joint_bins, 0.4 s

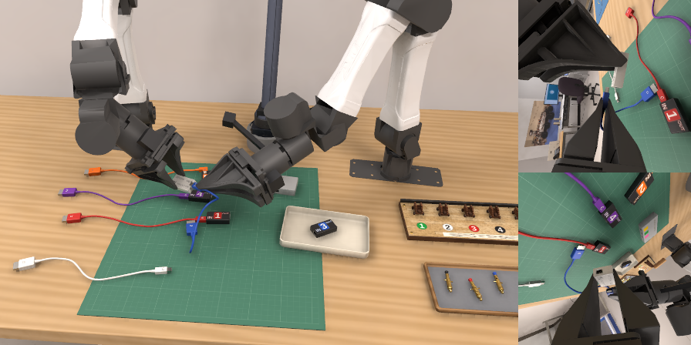R joints 19 2 113 55 47 -40, 296 -119 95, -10 68 -73, -86 30 41, 24. L joints 49 3 147 -40 91 96, 315 -59 105, 63 -70 -34, -30 18 -94, 7. Camera 921 162 610, -79 -16 -60, -19 98 0

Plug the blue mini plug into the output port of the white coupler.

128 128 128 128 128 128 47 127 128 128 128 123 128 0
